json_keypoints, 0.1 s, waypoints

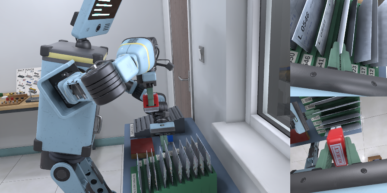R 320 -269 371, 0 1 -100, -1 -100 -1, 26. L 372 -176 114, 0 -74 -68, -100 0 0, 0. Base. Camera 260 -1280 681, 4 96 -27, 99 -6 -8
{"right": {"points": [319.6, -270.9, 490.6, 320.3, -246.2, 371.0, 319.8, -292.4, 370.3]}, "left": {"points": [372.4, -87.2, 194.9, 362.3, -175.6, 113.8, 382.6, -175.6, 113.8]}, "base": [0.0, 0.0, 0.000]}

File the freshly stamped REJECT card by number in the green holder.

{"right": {"points": [319.5, -270.2, 491.0, 319.9, -259.8, 371.1, 319.6, -279.8, 371.0]}, "left": {"points": [372.4, -92.4, 186.2, 362.0, -179.6, 103.8, 382.3, -179.6, 103.8]}, "base": [0.3, -0.4, 0.000]}
